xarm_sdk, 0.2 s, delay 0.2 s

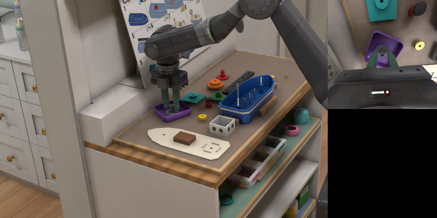R 673 -64 50, 0 0 -100, -99 14 0, 28. Base. Camera -49 1303 857, 43 -77 -47, -89 -44 -8
arm.set_servo_cartesian([672.9, -63.9, 49.6, 179.9, 0.1, -98.1])
arm.set_gripper_position(215)
base.move(0.0, 0.0, 0.0)

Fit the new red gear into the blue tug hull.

arm.set_servo_cartesian([673.4, -64.9, 61.9, 179.9, 0.1, -98.1])
base.move(0.0, 0.1, 0.0)
